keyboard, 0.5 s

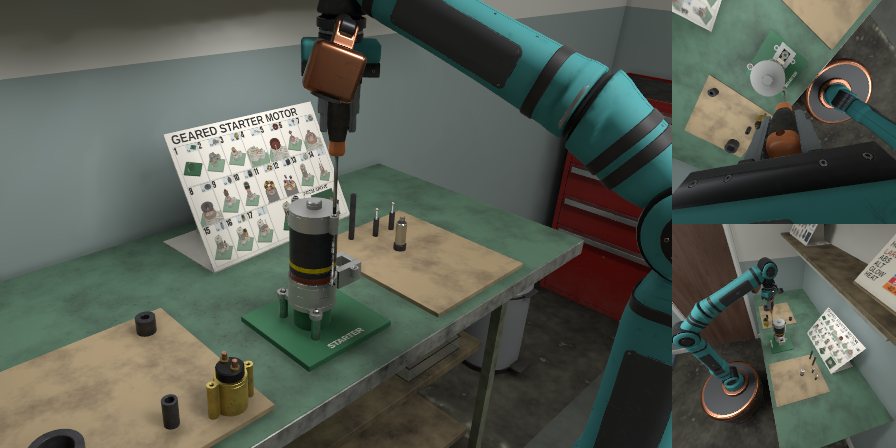R 12 260 885, 0 100 0, 100 0 6, 31. Base. Camera 654, 2 44 90, 100 -4 0

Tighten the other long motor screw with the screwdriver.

> e58 x10
